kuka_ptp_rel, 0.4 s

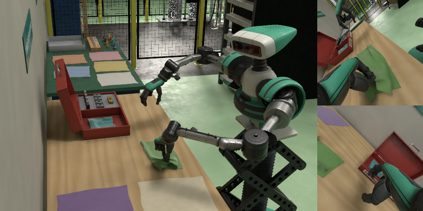R joints 86 84 -76 125 -116 58 -141, 495 -282 149, 9 0 -100, 98 16 9, 56, tips 15 11 124, 24 82 125, 7 82 125, -10 40 66, -22 39 60. L joints 77 42 -75 86 104 -65 -54, 519 85 43, -1 -2 -100, 0 100 -2, 0, tips 13 -40 123, 23 -46 124, 5 -49 125, -10 -43 56, -22 -42 51. Torso joints 229. Base. Camera 978 1469 951, -26 -87 -41, -96 28 2

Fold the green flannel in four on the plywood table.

R: GRIP(56.1)
L: PTP_REL {A1 1.98, A2 -1.61, A3 0.36, A4 0.20, A5 -0.43, A6 -2.10, A7 1.91}
